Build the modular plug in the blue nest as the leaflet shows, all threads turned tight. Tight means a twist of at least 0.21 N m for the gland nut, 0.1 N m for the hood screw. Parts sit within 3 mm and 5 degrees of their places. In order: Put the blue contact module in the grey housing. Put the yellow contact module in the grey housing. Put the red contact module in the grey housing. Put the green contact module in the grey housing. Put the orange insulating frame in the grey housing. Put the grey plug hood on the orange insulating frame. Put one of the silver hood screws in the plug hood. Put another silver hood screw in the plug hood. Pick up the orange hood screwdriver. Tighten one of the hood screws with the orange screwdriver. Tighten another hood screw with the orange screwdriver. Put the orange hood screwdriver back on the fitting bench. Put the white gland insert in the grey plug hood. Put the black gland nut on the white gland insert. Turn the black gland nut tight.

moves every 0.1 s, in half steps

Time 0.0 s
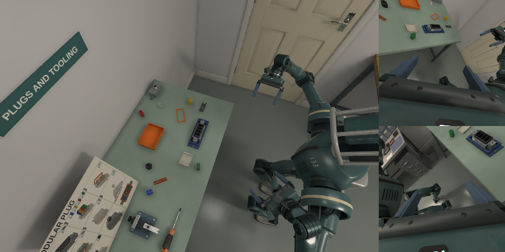C560 R603716419467566433427527563110e678727468 L576702304472558577580470552110e607726214

hold
R500496500 L500496500
R500484500e500484500 L500484500e500484500
R500470500e500468500 L500470500e497472501
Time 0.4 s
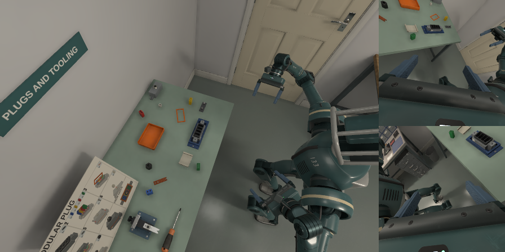C560 R603713419467566433427527563110e678726468 L576700304472558577580470552110e608724213

R500456500e498460499 L500456500e505452497
R500448500e492458499 L500448500e515436492
R500450500e496454501 L500448500e510440495
R500456500e500456500 L499456502e500454500
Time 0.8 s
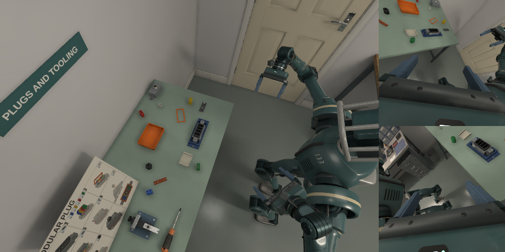C560 R603703419467566433427527563110e677716468 L576689304472558577580470552110e609712212

R500458500e500458500 L499458502e500458500
R500458500e500456500 L500456500e500456500
R500458500e502456501 L500456500e500458500
R500460500e502458501 L500460500e497464501
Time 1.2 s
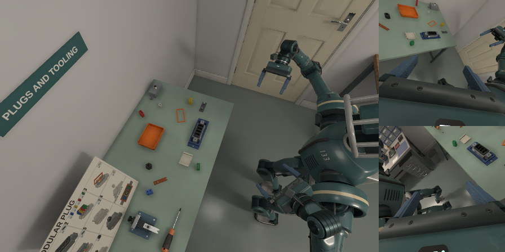C560 R603693419467566433427527563110e677707468 L576680304472558577580470552110e609703212

R500462500e502462501 L500464500e497466501
R500466500e500466500 L500466500e500468500
R500474500e506466500 L500472500e492480506
R500486500e511474499 L500486500e487496508
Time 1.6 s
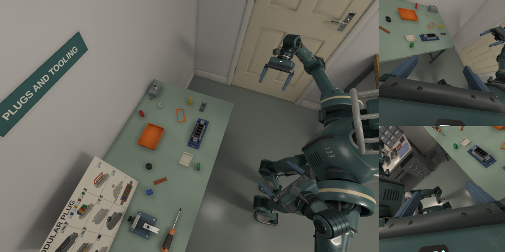C560 R603687419467566433427527563110e677699468 L576673304472558577580470552110e608697213

Le492504506
hold
L500498500
hold
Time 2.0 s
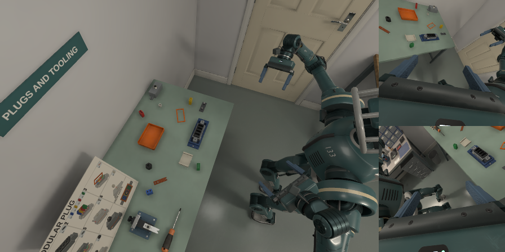C560 R603687419467566433427527563110e678698468 L576674304472558577580470552110e607697214

hold
L500500500 B502501500
B507505500
B514510500
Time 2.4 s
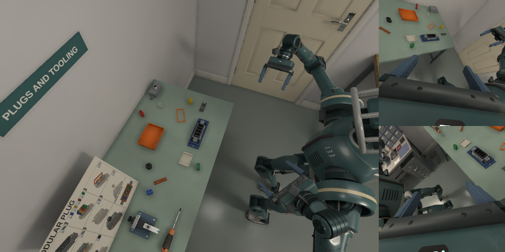C560 R602687418467566433427527563110e677698468 L574673303472558577580470552110e606697213

B522515500
B528519500
B534523500
B539526500
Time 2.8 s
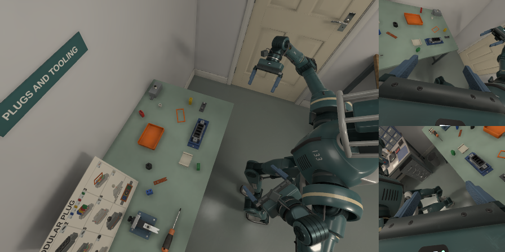C560 R587687414467566433427527563110e664698464 L559673299472558577580470552110e593697209

B544529500
B548532500
B551535500
B554536499
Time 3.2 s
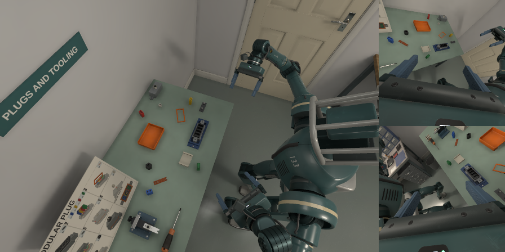C560 R562687407467566433427527563110e640698457 L535673292472558577580470552110e569697203

B555537499
B556538500
B556538500
B555537500
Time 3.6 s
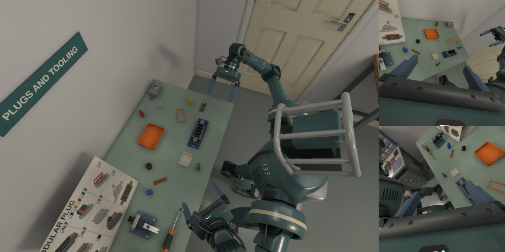C560 R534687399467566433427527563110e612698450 L506674284472558577580470552110e541697195

B553536500
B551534500
B547532500
B543529500
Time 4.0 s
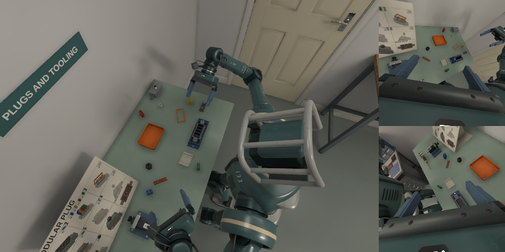C560 R509687392467566433427527563110e587698442 L481674277472558577580470552110e515697188

B538526500
B533522500
B527518500
B520514500
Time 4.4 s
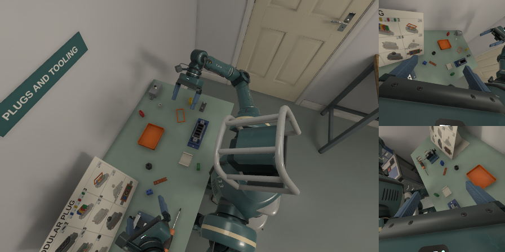C560 R493687388467566433427527563110e569698438 L466674273472558577580470552110e498697183

B514509500
B507505500
hold
hold
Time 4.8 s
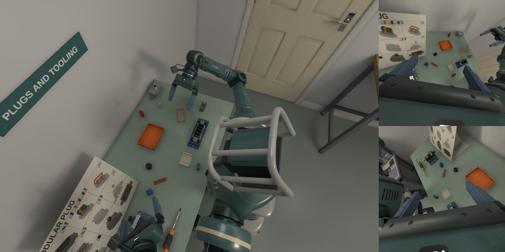C560 R490687387467566433427527563110e565698436 L463674272472558577580470552110e494697182

hold
hold
R497502497500498500460 L500500500500500500460
R491504482499494502460 L500500500500500500460
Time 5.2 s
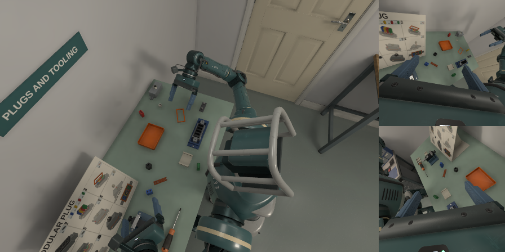C560 R490687386467566432426527562101e565698436 L463673272472558577580470552100e494697182

R485514463501488504460 L500500500500500500460
R475536443500478506460 L498500499500500500460
R467556428500472506462 L500500500500500500468
R464566423500470506500
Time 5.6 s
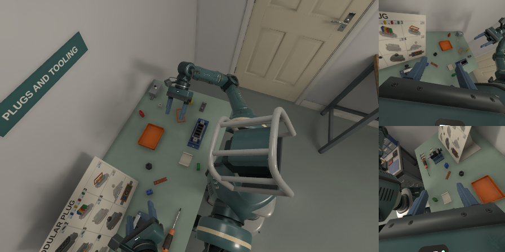C560 R484696374476565428416524549065e555703435 L463673272472558577580470552064e494697182

R464568423499470508500 L500500500
R464568423499472508500
R464566423501472509500
R464566423501470509500
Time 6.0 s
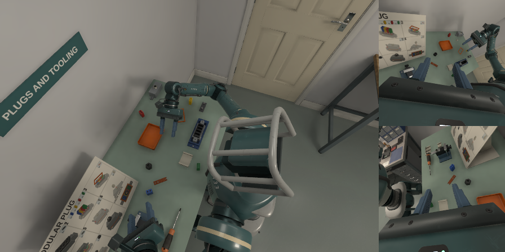C560 R476711357489564424406518529050e541713429 L463673272472558577580470552055e494697182

R464568423499470508500
R464568425499472508500
R466566425501472509500
R466566425501472509500
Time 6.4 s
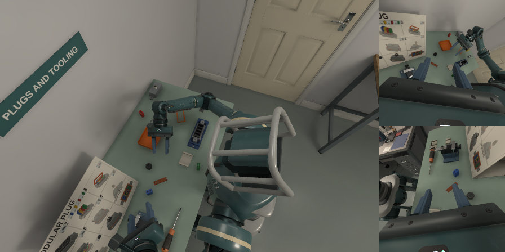C560 R468725341502564423401512508050e527721419 L463673272472558577580470552055e494697182

R465568427499472508500
R463568427499472508500
R463566427501470509500
R463566427501470509500
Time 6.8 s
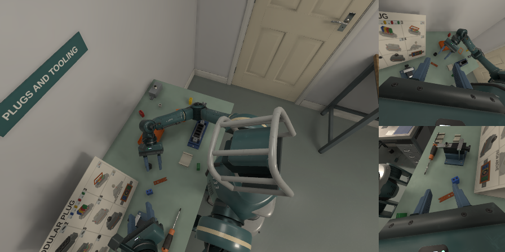C560 R460740325515564425401507486050e514726405 L463673272472558577580470552055e494697182

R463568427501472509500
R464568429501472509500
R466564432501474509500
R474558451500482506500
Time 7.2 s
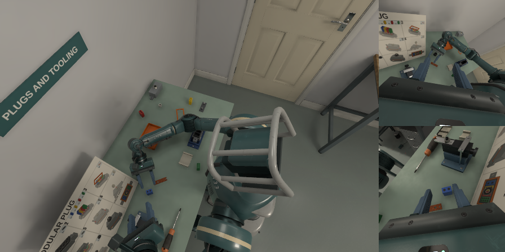C560 R452754309527565429406501466050e503727387 L463673272472558577580470552055e494697182

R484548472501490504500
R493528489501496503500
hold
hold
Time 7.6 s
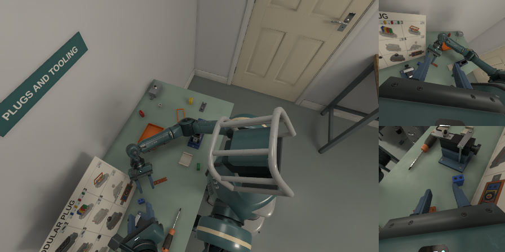C560 R451759307528566430407500463050e501728381 L463673272472558577580470552055e494697182

hold
hold
R494490494506500502500
R486482485511500504500
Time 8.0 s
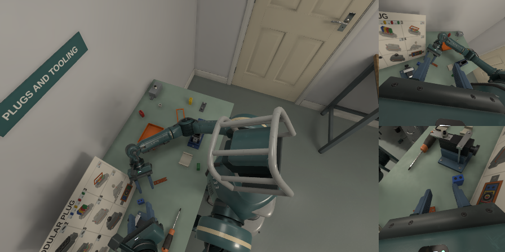C560 R450758306527568432407500463050e501727380 L463673272472558577580470552055e494697182

R480486472518502508500
R473498466526502511500
R470502463530502512500
R471502465528502511500
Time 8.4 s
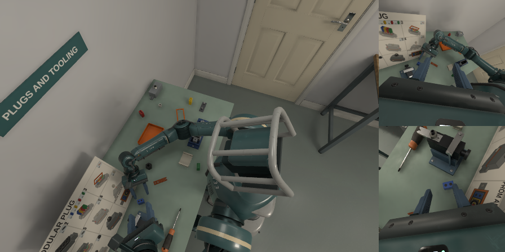C560 R445757299522581446407501464050e495719372 L463673272472558577580470552055e494697182

R481512475520502509500
R490520486511502506500
R496516494
hold
